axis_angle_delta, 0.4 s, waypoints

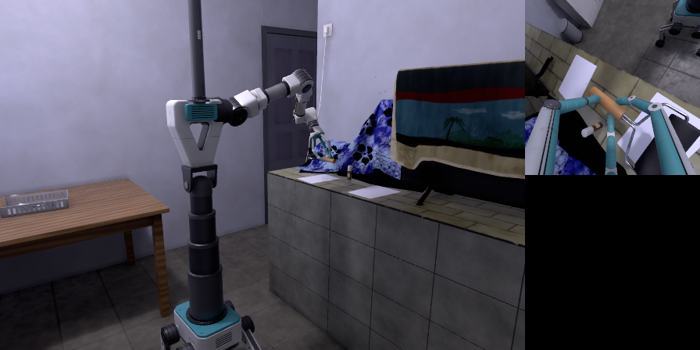R -11 -815 1044, -53 5 -85, 84 -9 -53, 30, tips 0 -33 200, 14 5 201, -15 5 201. Base. Camera -1327 666 1403, 77 -60 -22, -61 -79 -2

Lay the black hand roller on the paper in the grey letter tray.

position: 0.0 0.1 0.1; rotation: -0.68 -0.72 0.17 0.2; gripper: 1.5; thumb: 0.0 0.3 0.0; index: -2.0 -0.5 -0.7; middle: 2.0 -0.6 -0.6
base: 10.2 3.5 14.0
